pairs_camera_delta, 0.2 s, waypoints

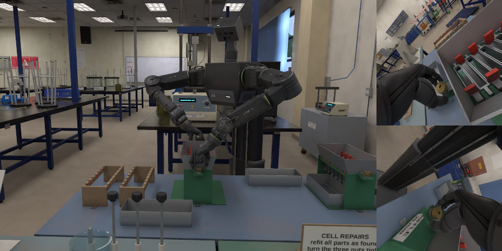R 45 111 1602, 6 98 -17, 98 -3 18, 30, tips 14 21 105, 21 63 106, 6 63 107, -8 34 55, -18 33 50. L 50 173 1235, -1 99 16, 100 0 7, 29, tips 12 -21 104, 20 -64 106, 4 -60 106, -8 -34 55, -18 -33 50. Base. Camera 562, 1 -99 -17

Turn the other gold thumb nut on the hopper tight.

R: position x=+20 y=-3 z=-13 rotation rx=-0.3 ry=+0.2 rz=+0.2 grip=-5 thumb thumb_x=-1 thumb_y=+0 thumb_z=+0 index index_x=-1 index_y=-5 index_z=+0 middle middle_x=-1 middle_y=-6 middle_z=-2 ring ring_x=+0 ring_y=-1 ring_z=+0 little little_x=+0 little_y=+0 little_z=+0 | L: position x=-18 y=-1 z=+13 rotation rx=+0.3 ry=+0.2 rz=-0.1 grip=-5 thumb thumb_x=+0 thumb_y=+0 thumb_z=+0 index index_x=+0 index_y=+6 index_z=+0 middle middle_x=+1 middle_y=+3 middle_z=-1 ring ring_x=+0 ring_y=+0 ring_z=+0 little little_x=+0 little_y=+0 little_z=+0 | base forward=+0 left=+0 turn_left=+0.0
